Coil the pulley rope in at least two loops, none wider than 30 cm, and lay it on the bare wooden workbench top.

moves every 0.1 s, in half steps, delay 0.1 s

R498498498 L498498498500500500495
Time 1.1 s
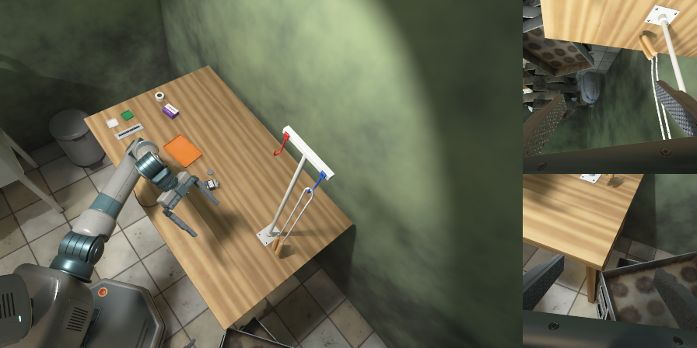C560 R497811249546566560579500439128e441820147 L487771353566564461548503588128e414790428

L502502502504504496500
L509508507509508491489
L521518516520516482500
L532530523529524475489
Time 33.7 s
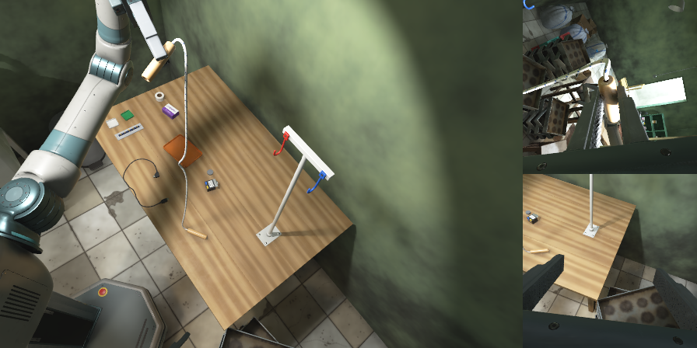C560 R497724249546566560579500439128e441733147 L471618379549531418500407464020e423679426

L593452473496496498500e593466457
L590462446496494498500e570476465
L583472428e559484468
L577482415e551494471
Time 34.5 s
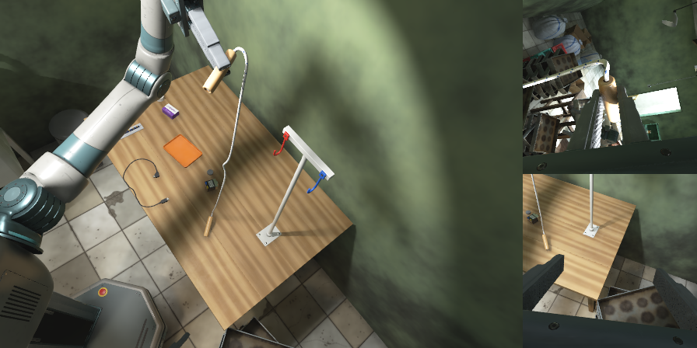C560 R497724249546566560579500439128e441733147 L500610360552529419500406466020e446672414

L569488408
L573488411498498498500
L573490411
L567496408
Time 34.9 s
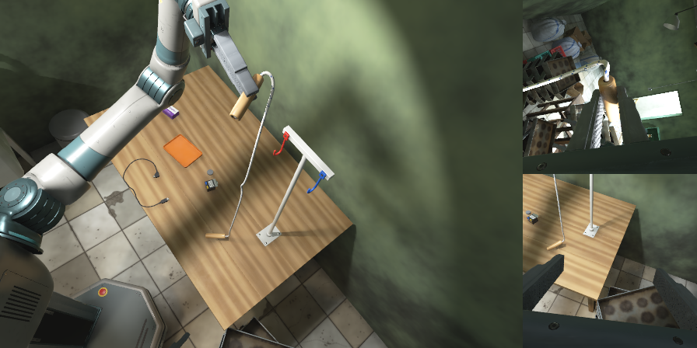C560 R497724249546566560579500439128e441733147 L513608345553529420500406467020e456670406

L553502405
L515518407500506498500
L474532417500512498500
L431542441502514496500
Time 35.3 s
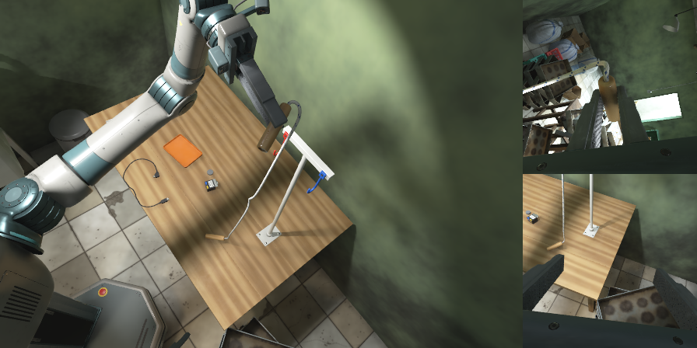C560 R497724249546566560579500439128e441732147 L521610329552528419500406467020e462671401

L403542467502514496500
L385532487502514498500
L377522500500514498500e454522544
L376508510502516498500e452512542
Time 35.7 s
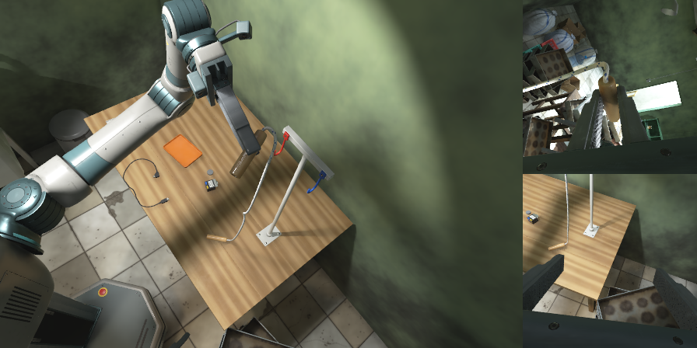C560 R497724249546566560579500439128e442732147 L506617323547528416495406466020e456677407

L377496520502516498500
L382486535502516498500
L389482550502516498500
L397486566502516498500
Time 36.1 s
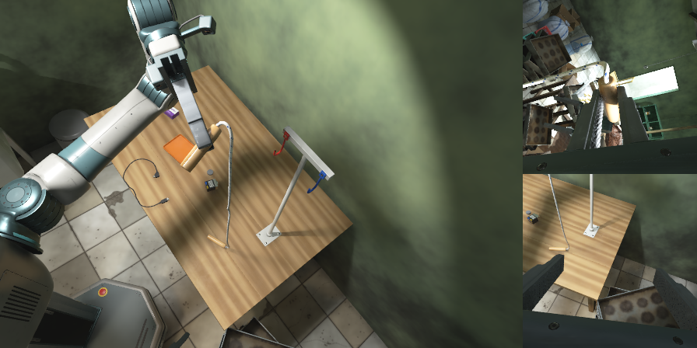C560 R497724249546566560579500439128e441733147 L487617327540528413491406466020e448677413

L408496580502516496500
L423512591502516496500
L436526596502516496500
L450540600502514498500e390534556
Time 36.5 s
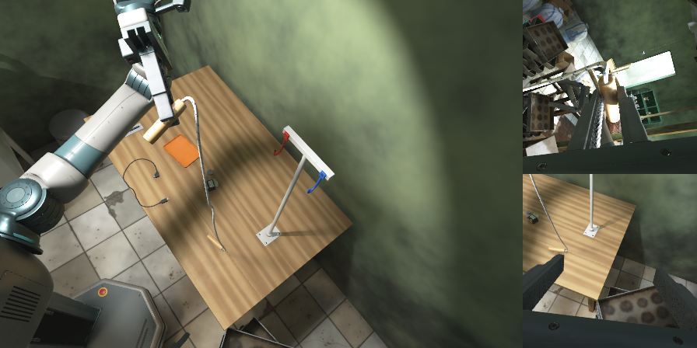C560 R497724249546566560579500439128e441733147 L472617341533528410486407466020e437681420

L459546596502512498500e345516563
L465550595502512498500e309490560
L467548591502510498500e313474544
L475536568500508498500e375478522
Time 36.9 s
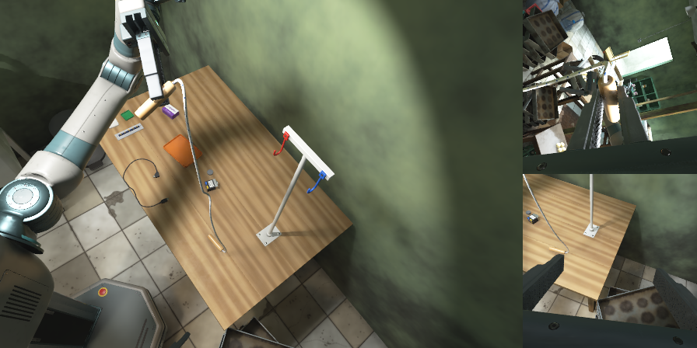C560 R497724249546566560579500439128e441733147 L466625358526528407483407467020e407681430

L484520537
hold
hold
L500498496
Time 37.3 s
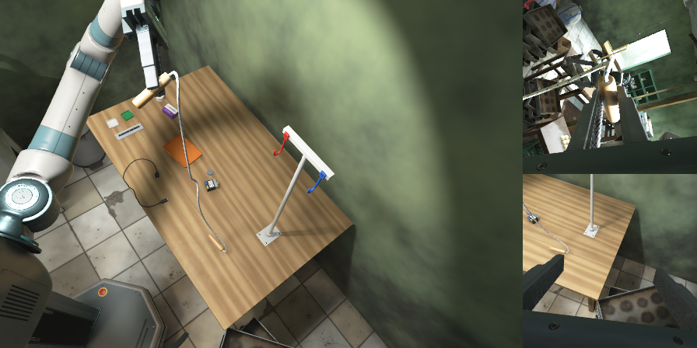C560 R497724249546566560579500439128e441733147 L464629365523528407481407468020e400679431

hold
hold
hold
L496498498
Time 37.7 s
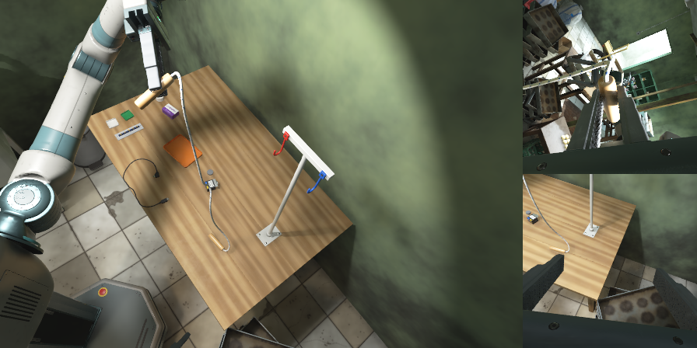C560 R497724249546566560579500439128e441733147 L464629365524528407481407468020e399679431

hold
hold
hold
hold
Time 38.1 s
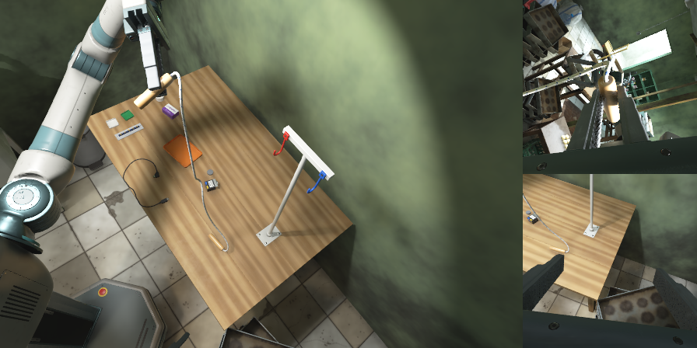C560 R497724249546566560579500439128e441733147 L464629365523528407481407468020e400679431

hold
hold
hold
hold
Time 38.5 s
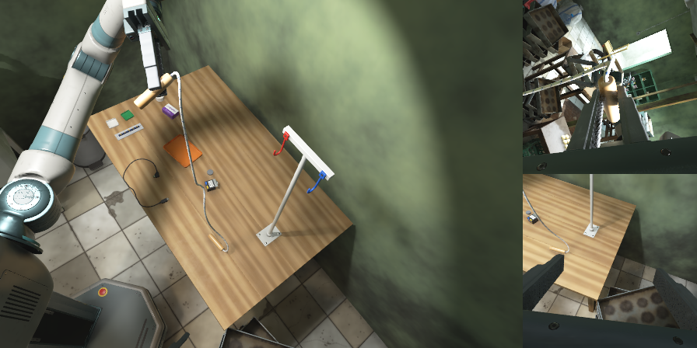C560 R497724249546566560579500439128e441733147 L464629365523528407481407468020e400679431

hold
hold
hold
hold
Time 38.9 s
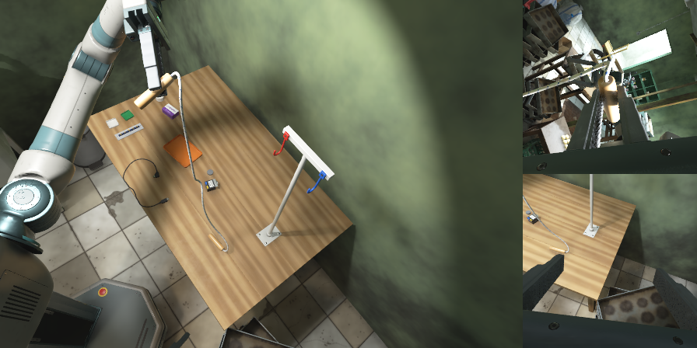C560 R497724249546566560579500439128e441733147 L464629365523528407481407468020e400679431

hold
hold
hold
hold
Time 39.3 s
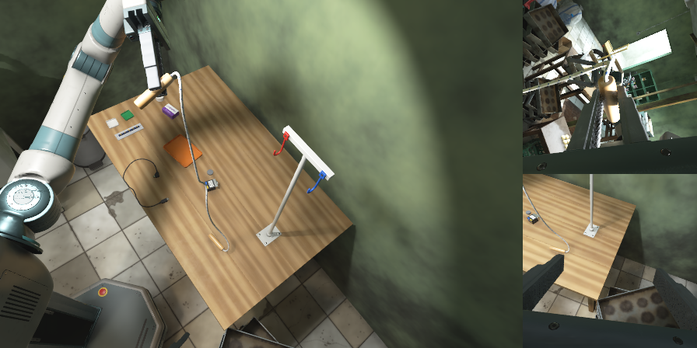C560 R497724249546566560579500439128e441733147 L464629365523528407481407468020e400679431

hold
hold
hold
hold
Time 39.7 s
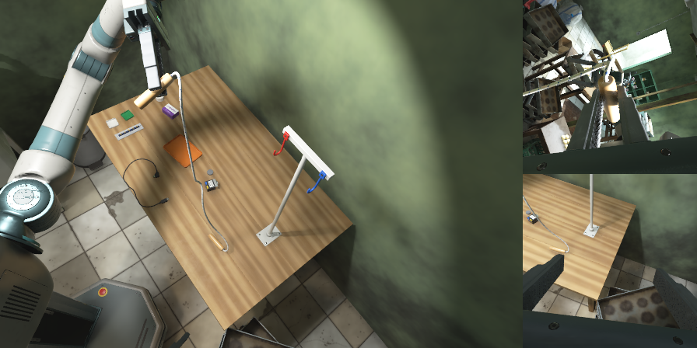C560 R497724249546566560579500439128e441733147 L464629365523528407481407468020e400679431

hold
hold
hold
hold
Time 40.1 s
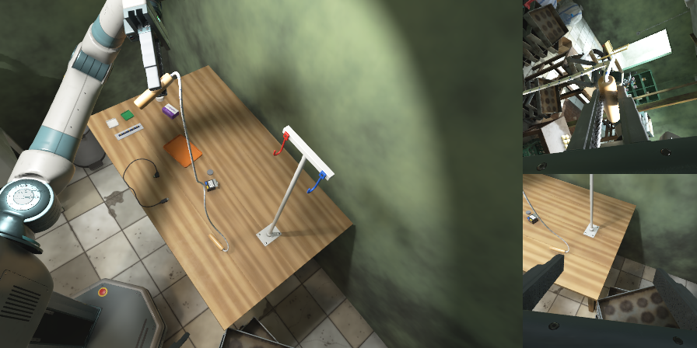C560 R497724249546566560579500439128e441733147 L464629365523528407481407468020e400679431

L497496492
L506492462
L517486429
L524482402500500498500
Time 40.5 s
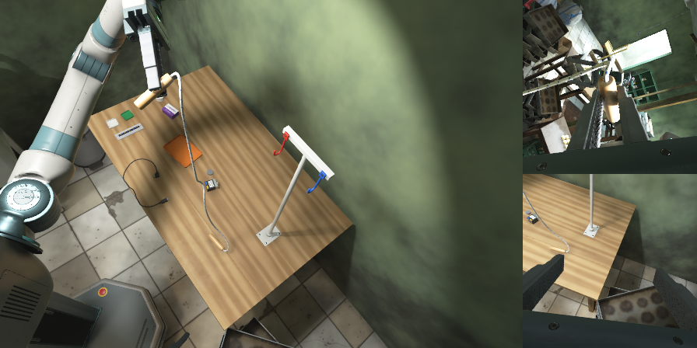C560 R497724249546566560579500439128e441733147 L465628362524528407481407467020e404680431

L524478392
L515474391
L498472395496500498500
L464470416
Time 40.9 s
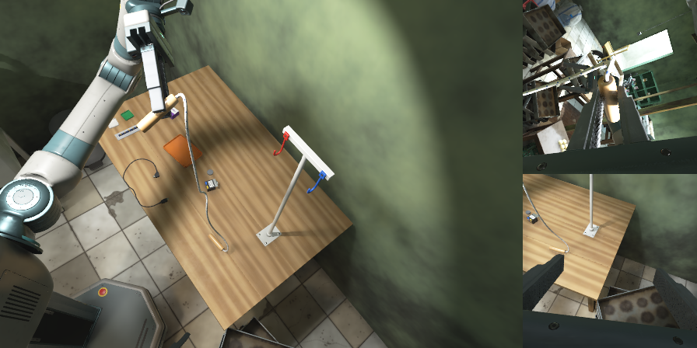C560 R497724249546566560579500439128e441733147 L469625345524528407481408467020e427684425

L431472443496502496500e515490493
L407476485e471490511
L400482520e435494524
L405488549e400496533
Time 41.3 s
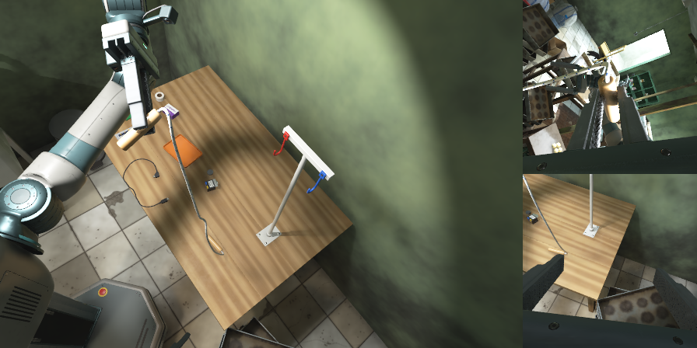C560 R497724249546566560579500439128e441732147 L459621336524526407479408468020e425682426

L413492564e368494534
L423494573500502498500e348490534
L428494579e361490523
L437494586500500498500e388498513
